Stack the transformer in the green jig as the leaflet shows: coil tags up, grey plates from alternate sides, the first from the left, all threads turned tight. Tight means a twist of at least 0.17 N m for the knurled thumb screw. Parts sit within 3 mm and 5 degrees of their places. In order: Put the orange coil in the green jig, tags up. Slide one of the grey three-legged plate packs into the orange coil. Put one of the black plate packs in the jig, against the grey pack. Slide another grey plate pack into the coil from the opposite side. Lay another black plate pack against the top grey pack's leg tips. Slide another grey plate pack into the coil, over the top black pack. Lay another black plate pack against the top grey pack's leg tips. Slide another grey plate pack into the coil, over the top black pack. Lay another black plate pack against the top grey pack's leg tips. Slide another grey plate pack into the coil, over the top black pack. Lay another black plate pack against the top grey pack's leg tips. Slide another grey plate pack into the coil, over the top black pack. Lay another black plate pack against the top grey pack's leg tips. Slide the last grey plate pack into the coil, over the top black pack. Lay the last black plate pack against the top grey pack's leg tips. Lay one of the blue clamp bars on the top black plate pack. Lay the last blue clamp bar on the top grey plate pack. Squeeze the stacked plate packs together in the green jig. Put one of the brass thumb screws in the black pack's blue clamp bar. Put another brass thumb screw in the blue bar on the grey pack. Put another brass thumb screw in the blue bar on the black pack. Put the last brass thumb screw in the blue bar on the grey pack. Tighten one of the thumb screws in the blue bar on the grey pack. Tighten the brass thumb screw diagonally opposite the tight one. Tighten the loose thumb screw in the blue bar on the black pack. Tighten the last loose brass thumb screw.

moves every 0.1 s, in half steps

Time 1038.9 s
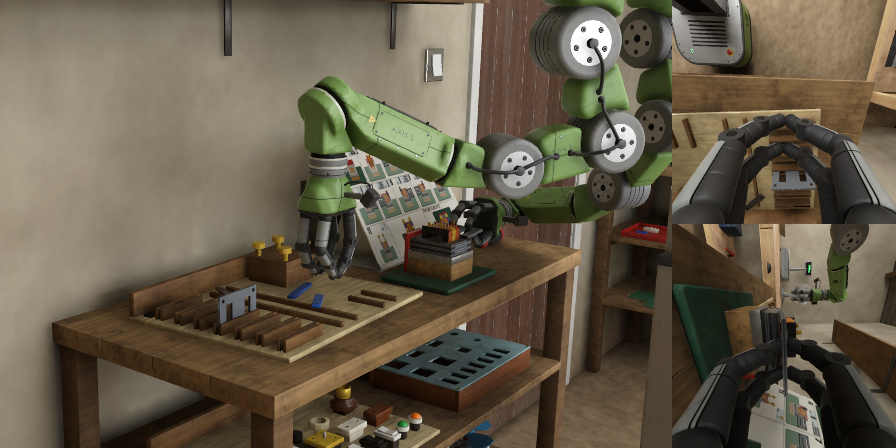C513 R571613733441502419499400498000t518494645i518508646m482508646r482494646e648587723 L502601608500600500441500419000t519507645i518494646m482493645r482506646e573562625

R495500491
R494500492
R494498492
R495498491
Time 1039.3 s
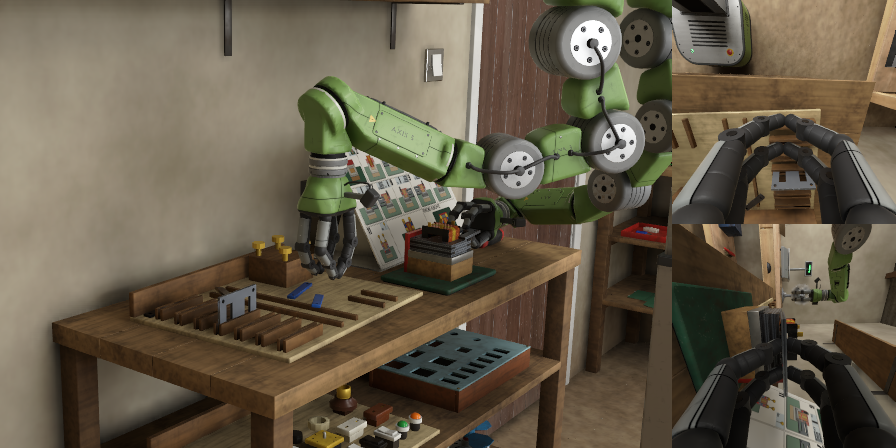C513 R569613731441502419499400498000t518494645i518508646m482508646r482494646e648587722 L502601608500600500441500419000t519507645i518494646m482493645r482506646e573562625

R495498491 Lm500504499
R494500492
R494500492
R495500491
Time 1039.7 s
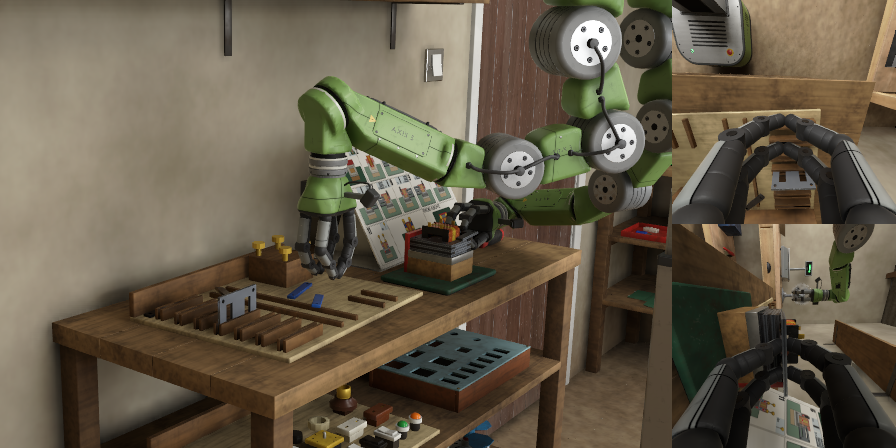C513 R568613729441502419499400498000t518494645i518508646m482508646r482494646e648587721 L502601608500600500441500419000t519507645i518494646m482493646r482506646e573562625

R496502493
R497504495
hold
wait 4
Rt500520489i500467479m500468480r500531480
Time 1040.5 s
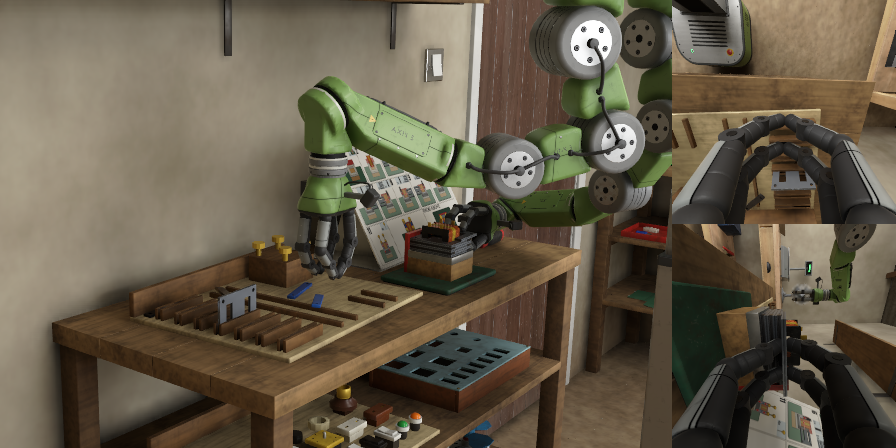C513 R567614728441502419499400498000t518494645i518508646m482508646r482494646e648588721 L502601608500600500441500419000t519507645i518494646m482493646r482506646e573562625

Rt500506498i500489496m500490496r500510496
Rt500499500i500501500m500501500r500499500
hold
Rt500499499i500501499m500501499r500499499
Rt500499499i500502499m500502499r500499499
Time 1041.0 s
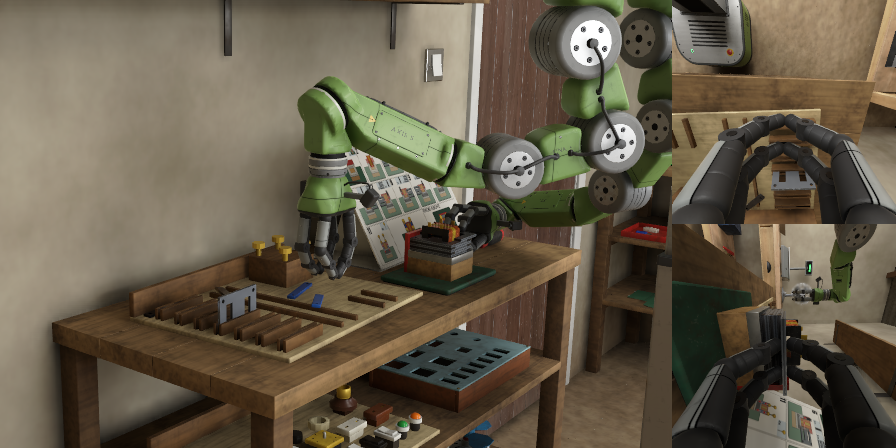C513 R567614728441502419499400498003t518491646i518510647m482510646r482491647e649588721 L501601608500600500441500419000t519507645i518494646m482493646r482506646e573562625

Rt500494500i500507500m500506500r500494500
R502500499t500489500i500509500m500509501r500489500
Rt500492501m500507501r500492501
hold
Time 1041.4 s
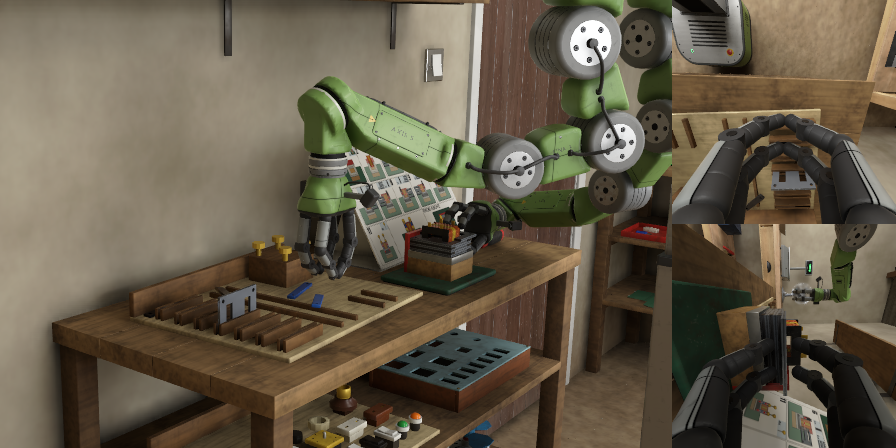C513 R567614728441502420499400498020t518481646i518518646m482518646r482482646e649588721 L501601608500600500441500419000t519507645i518494646m482493646r482506646e573562625

R503498501r500499500
R505498504504500498500
R508498507504500495500
R514498513510500493500
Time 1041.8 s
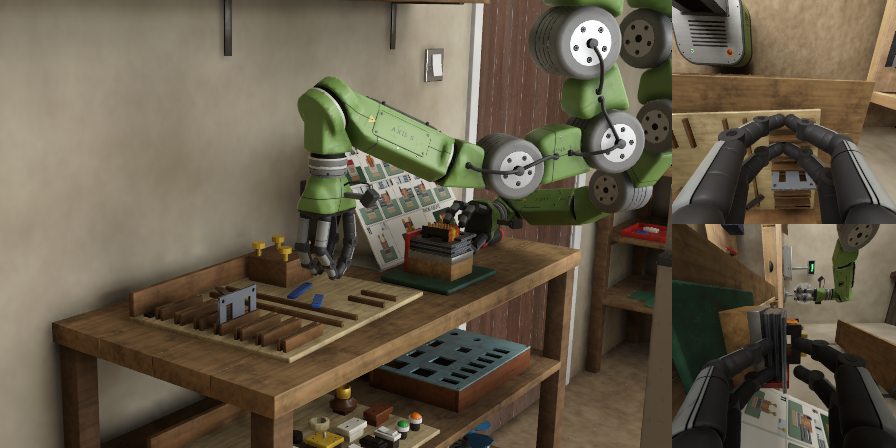C513 R567614729441505420497400496023t518481647i518519646m482519647r482481646e649587721 L501601608500600500441500419000t519507645i518494646m482493646r482506646e573562625

R516498519515500490500
R516496519520500485500
R514498515522500482500
R513500511524500481500 Lm500503498
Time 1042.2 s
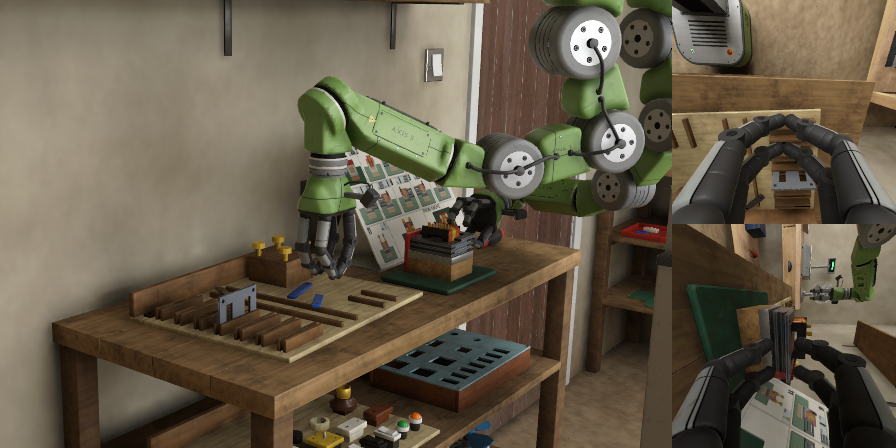C513 R570614733442522422487403482023t518481647i518519646m482519647r482481646e650586720 L501601608500600500441500419000t519507645i518494646m482493646r482506646e573562625

R508502507526500480500
R505504504528500479500
R505502504528498481500 Lm500503499r500497499
R504502503527498482500
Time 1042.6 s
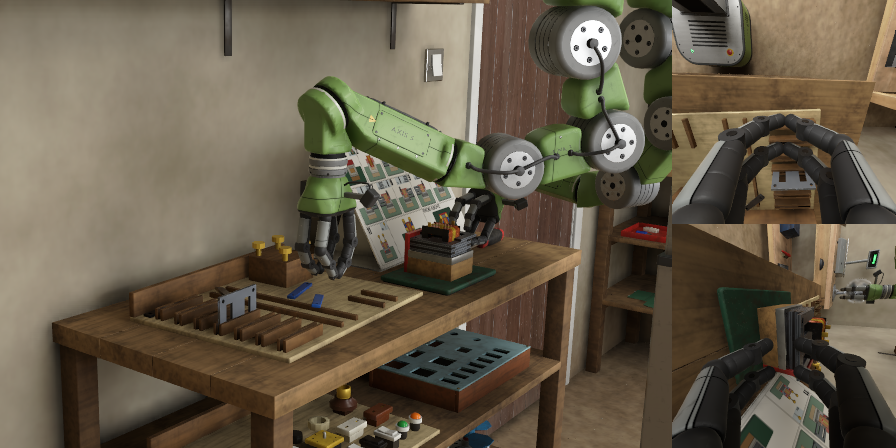C513 R572615735447546429473411463023t518481647i518519646m482519647r482481646e651584718 L501601608500600500441500419000t519507645i518494646m482493645r482506646e573562625

R502502499523500484500
R500502496520500485500 Lt500502501i500498501m500499501r500501501
R496500493514500488500
R495500489508500494500 Lm500500501
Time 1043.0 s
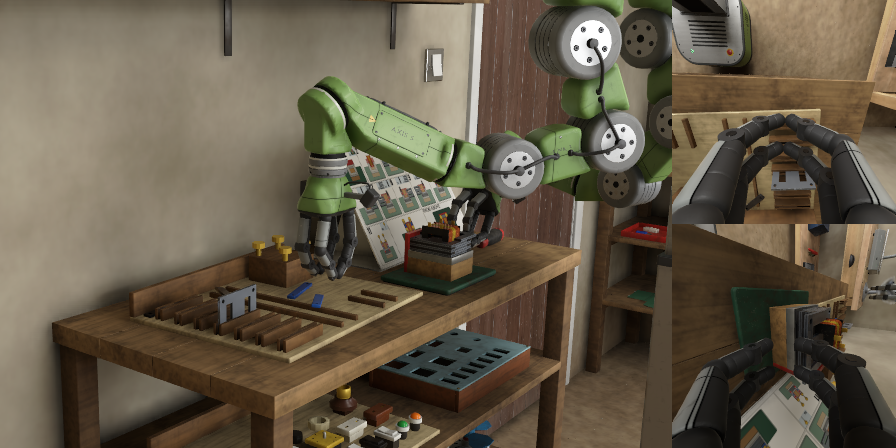C513 R571616735453561436464421451023t518481647i518519646m482519647r482481646e651584716 L501601608500600500441500419000t519508646i518493647m482492646r482507646e573562625

R494500488505500497500 Lt500499500m500501500r500499500
R494500488 Lt500498500i500501500m500502500
R494498488 Lt500500501i500499500m500502500r500498500
R494498488 Lt500494497i500512494m500512494r500488494
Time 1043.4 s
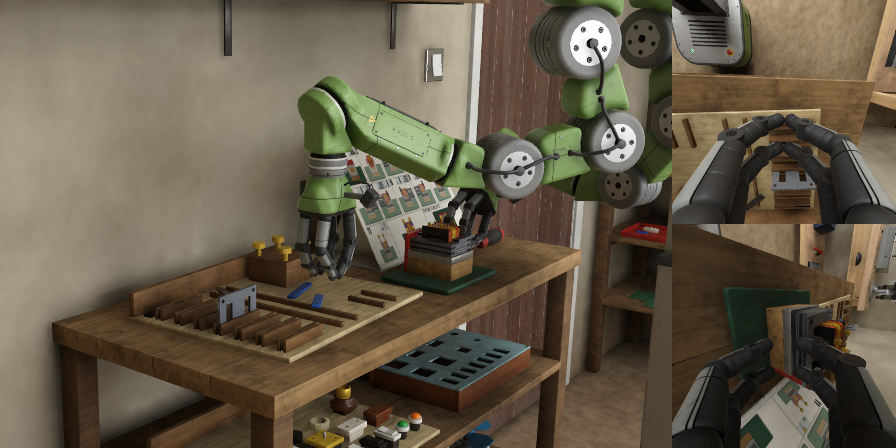C513 R569617732454564439462423448022t518481647i518519646m482519647r482481646e652584715 L501601608500600500441500419000t519508647i518493647m482493647r482507647e573562625

R495500489 Lt500485491i500525486m500524486r500476486
R496500493 Lt500480488i500531480m500530480r500470480
R500498496 Lt500488493i500520488m500520488r500480488
Lt500495497i500510495m500510495r500490495
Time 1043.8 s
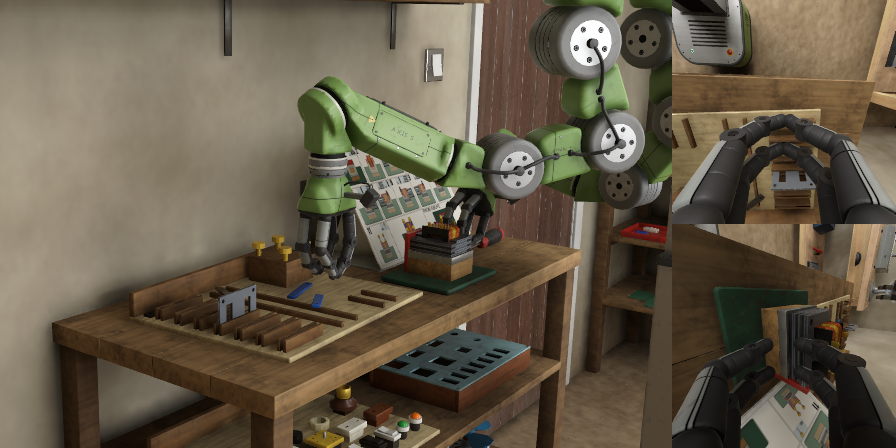C513 R568617730454564438462423448022t518481647i518519646m482519647r482481646e652584715 L501601608500600500441500419000t519506645i518496645m482495645r482505645e573562625

Lt500501500i500501500m500501499r500499499
Lt500501500
hold
Lt500499499i500501499m500502499
hold
Lt500494497i500508496m500508496r500492496
Lt500486493i500519489m500520489r500481489
Lt500488494i500517490m500518490r500482490
R500498500 Lt500496498i500507496m500507496r500493496
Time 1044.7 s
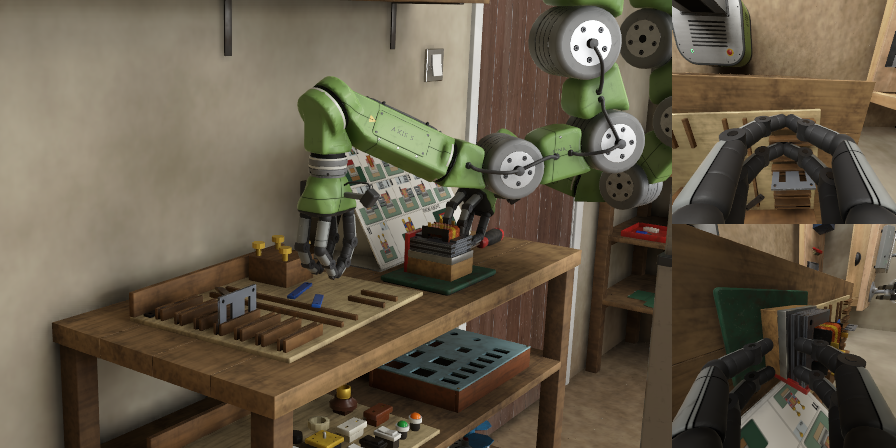C513 R568617730454564438462423448022t518481647i518519646m482519647r482481646e652584715 L501601608500600500441500419000t519507645i518497645m482495645r482505644e573562625

R499498498 Lt500501500i500499500m500500499r500499500
R501500497 Lt500501500m500500499r500500499
R500500496 Lm500501500r500499500
Lr500499500
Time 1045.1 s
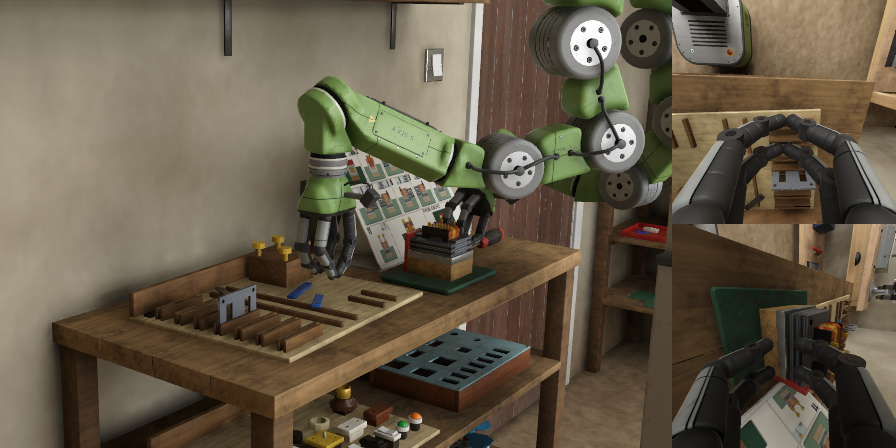C513 R568617729454564438462423448022t518481647i518519646m482519646r482481646e652584715 L501601608500600500441500419000t519509645i518495645m482493645r482507645e573562625

R501498497 Lt500491495i500513493m500513493r500487493
Lt500483491i500524485m500524485r500476485
Lt500485492i500522487m500522486r500478486
Ri500500501m500501500 Lt500493497i500512494m500512494r500488494
Lt500500499i500502500m500502500r500498500
Lt500503501i500498501m500498501r500502501
hold
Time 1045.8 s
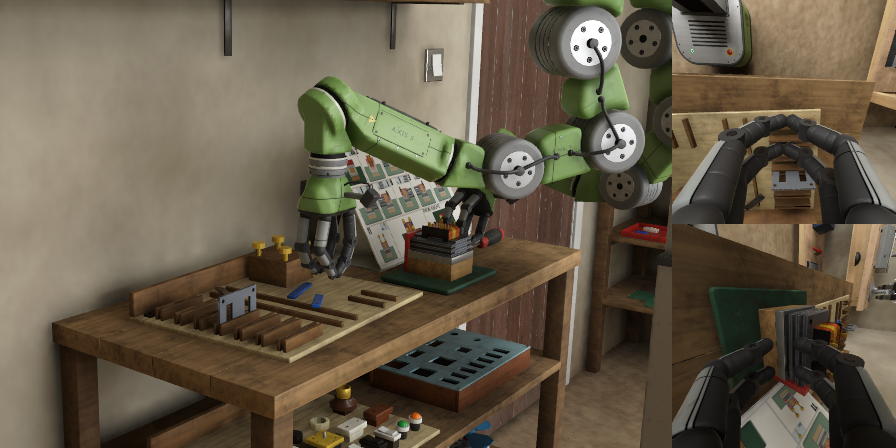C513 R568616729454564438462423448022t518481647i518519647m482519646r482481646e652584715 L501601608500600500441500419000t519509644i518496645m482493645r482506645e573562625

hold
Lt500491495i500512493m500512493r500488493
Lt500482490i500524485m500524485r500476485
Lt500481489i500526483m500526483r500474483
Ri500501500 Lt500489495i500516491m500516491r500484491
Lt500496499i500506498m500506498r500494498
Lt500502502i500497502m500498502r500503502
Lt500502500m500498501
Ri500501500 Lt500501500
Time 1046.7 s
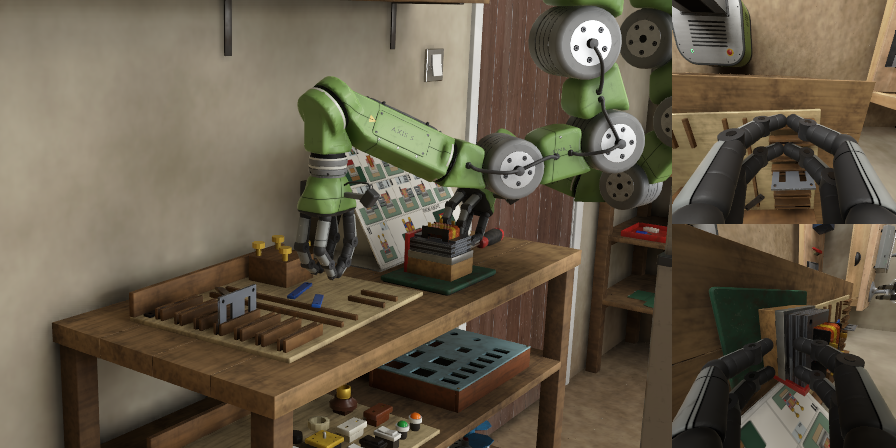C513 R568616729454564438462423448022t518481647i518519647m482519646r482481646e652584715 L501601608500600500441500419000t519510645i518495645m482492644r482508645e573562625

Lt500497498i500505497m500504497r500495497
Lt500487494i500517490m500517491r500483490
Lt500481490i500526483m500526484r500474483
Lt500488494i500517490m500517491r500483490
Lt500496498i500507497m500507497r500493497
Rm500500501 Lt500503501i500498502m500497502r500502502
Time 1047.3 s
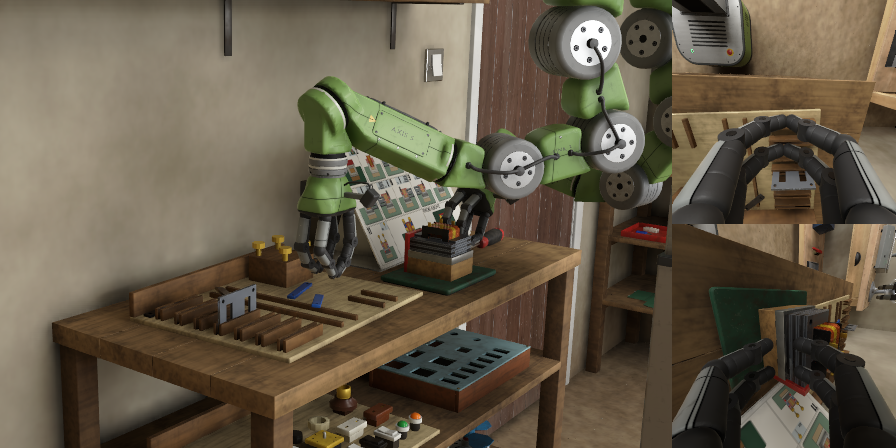C513 R568616729454564438462423448022t518481647i518519647m482519646r482481646e652584715 L501601608500600500441500419000t519508644i518497644m482494643r482506643e573562625

Li500497502
Li500498501m500498501
R502500499 Lt500496499i500505498m500504498r500495498
Lt500487494i500518490m500517491r500483490
Lt500480489i500527482m500526483r500474482
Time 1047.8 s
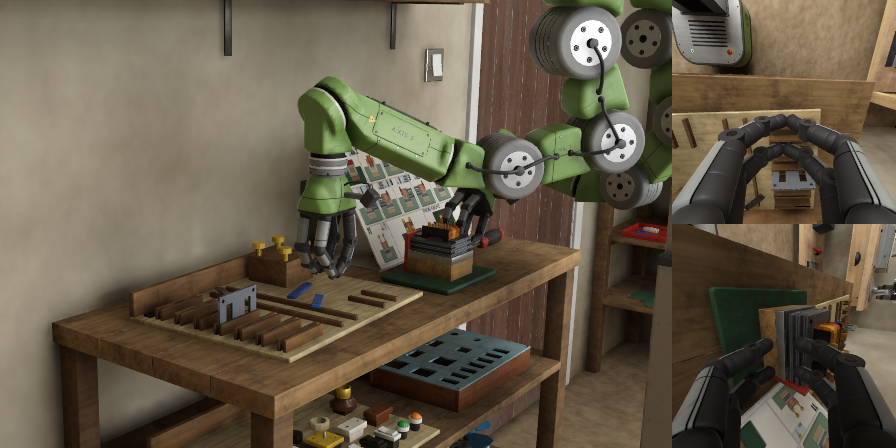C513 R568617729454564438462423448022t518481647i518519647m482519647r482481646e652584715 L501601608500600500441500419000t519508644i518497644m482494643r482505644e573562625

Rm500501500 Lt500488494i500518489m500517490r500483490
Ri500499500 Lt500496498i500508496m500507497r500493497
Lt500502501i500498501m500497502r500503502
Rm500501499 Lt500502501i500498501
Ri500501500
Ri500501500 Lt500497499i500505498m500506498r500494498
Lt500488494i500517491m500518491r500482491
Rm500500501 Lt500481489i500526482m500527483r500473482
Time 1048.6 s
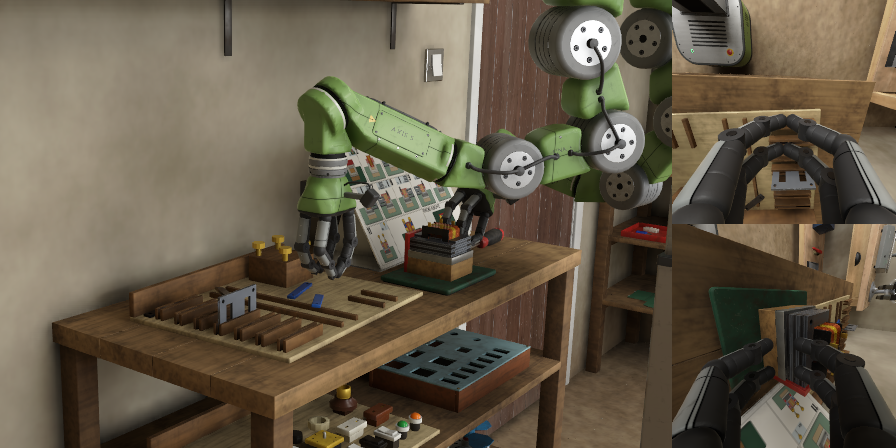C513 R568617729454564438462423448022t518481647i518519646m482519646r482481646e652584715 L501601608500600500441500419000t519508644i518497644m482494644r482505644e573562625

Lt500488493i500517489m500518489r500482489
Lt500496498i500507496m500508496r500492496
Lt500503501i500497502m500498501r500502501
Re500486500 Lr500502501
R504496503 L496500506500502500500t500504501i500495502m500496501r500504501
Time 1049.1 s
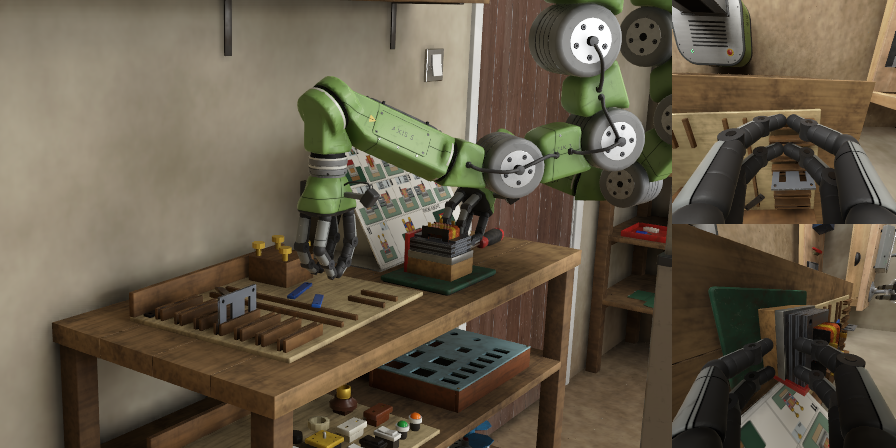C513 R568616729454564438462423448022t518481647i518519646m482519647r482481646e652583715 L501601608501600500441500419000t519510645i518495645m482493644r482507645e573561625

R508494507 L489502514500506500500t500509501i500488502m500489502r500512502
R515488520502500499500 L479504529498510501500t500513502i500482502m500483502r500517502
R522482534504500498500 L466506544498514501500t500511501i500484501m500485501r500515501e476496510
R530480550506500495500e490488516 L453508558498518501500i500491500m500492501e465492516
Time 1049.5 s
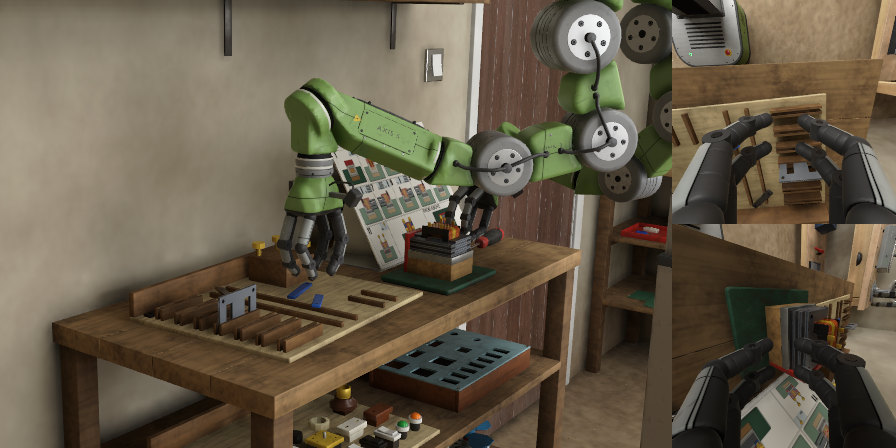C513 R571613735455566440461425447022t518481647i518519646m482519647r482481646e651581716 L495603616501600499434500425030t519523646i518477647m482477646r482523646e569561627

R538480566509500491500 L444510567496522502500t500501500r500503500
R543482579514500488500 L443512572496524502500i500500499r500499500
R545484587518500486500 L441512573496524502500i500501500m500501500
R548486590518500486500 L443512572497524504500t500499500
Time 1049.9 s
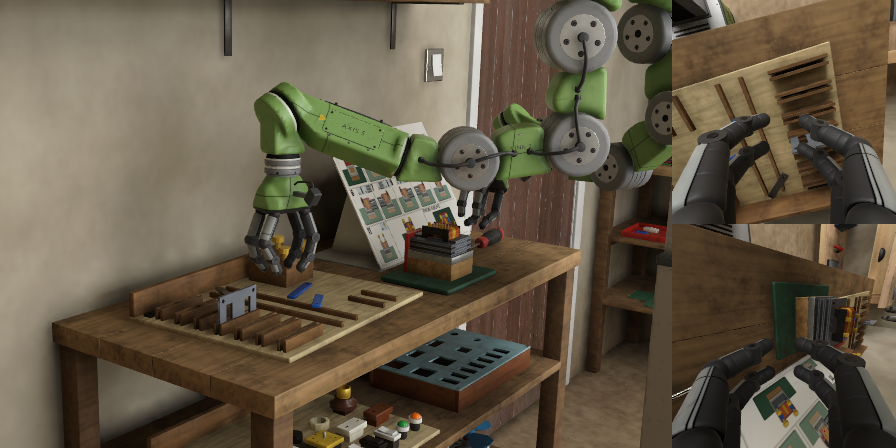C513 R580610753461575447455434440022t518481647i518519647m482519647r482481646e648576722 L481606632501600496422498438031t519524646i518477647m482475647r482524646e558560631

R550488589520498485500 L443512572499524503500m500502500r500499500
R554488587520498485500 L443514572499524503500
R557486585520500485500 L442516570497524504500i500501500r500499500
R564488582520500485500 L443520569497524504500
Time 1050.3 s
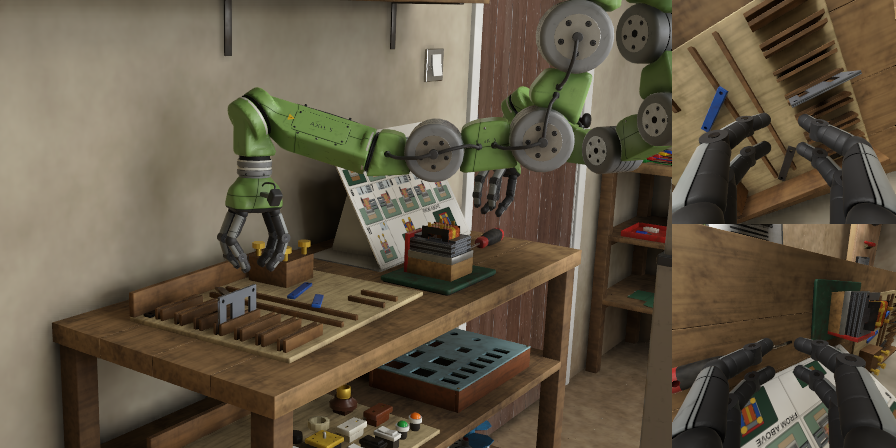C513 R592608773469585459449448431022t518481647i518519647m482519647r482481646e646569730 L468610647500600494412497453030t519523646i518477647m482477647r482523646e546558638

R571488576520500485500 L445524569497524504500t500499501m500501500
R576488569520500483500e506454517 L452528560497522504500e474496520
R582488564520500483500e509462513 L460530550499518503500t500499500r500499500
R586486559520500485500e510480511 L473528534499514503500
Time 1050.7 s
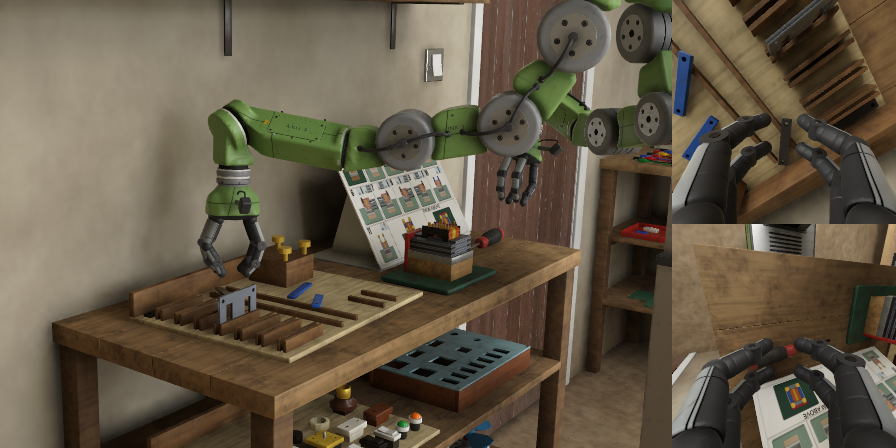C513 R609606788479593471444464425022t518481647i518519647m482519647r482481646e648561734 L458617660499600492406496467028t519522647i518478647m482478647r482522646e535555646

R588488554520500485500 L483520520499510503500e482490514
R592488547520498485500 L493510508
R595488546520498485500 L501502502501502502500
R596490543520500483500e514502502
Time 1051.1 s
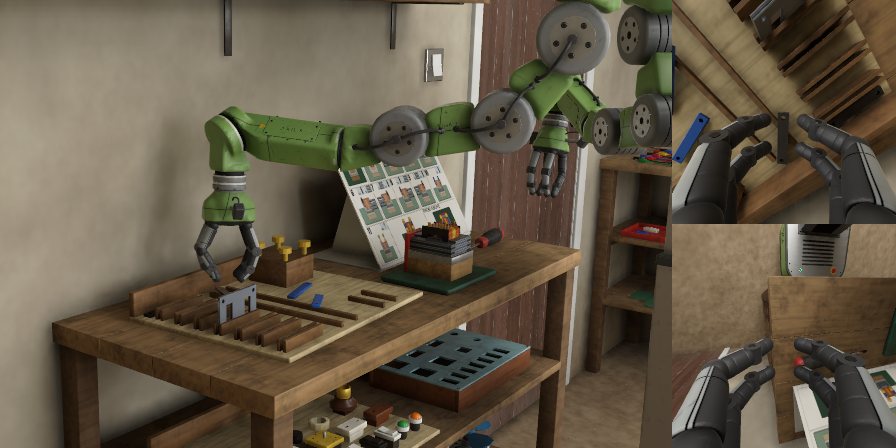C513 R630604800488598485442481421022t518481647i518519647m482519647r482481646e651561735 L456619662498600492404495471028t519522647i518478647m482478647r482522646e533553648

R595490541520500483500e514504502
R587490538518500486500
R575492533516500487500e511506503 L502500499
R557494524512500489500
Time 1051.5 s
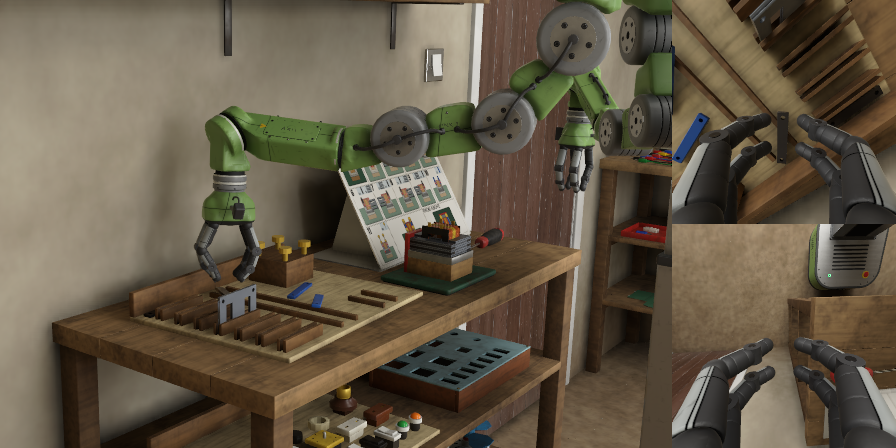C513 R648602808498600497440496420022t518481647i518519647m482519647r482481646e654561736 L456619662497600492405495471028t519522647i518478647m482478647r482522646e533554647

R539496514508500494500
R522496507505500497500
hold
hold
R500500500
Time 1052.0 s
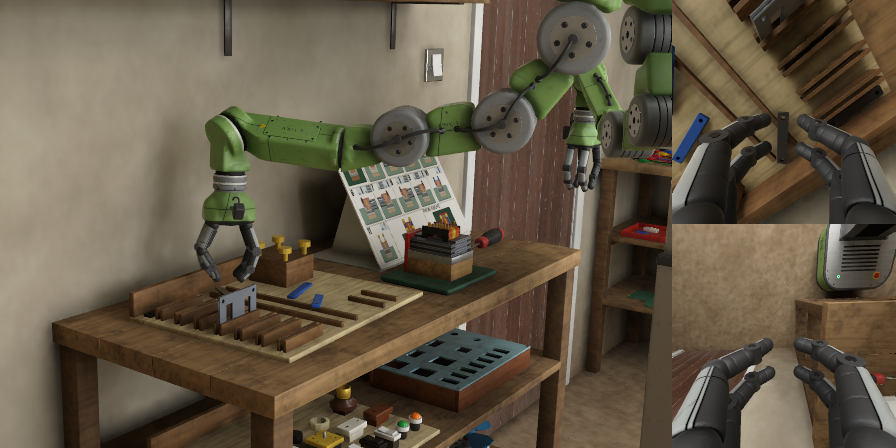C513 R651601809500600500440500420022t518481647i518519647m482519647r482481646e655562736 L456619662497600492405495471028t519522647i518478647m482478647r482522646e533554648

hold
hold
L501500502498500501500
L500504504495500503500
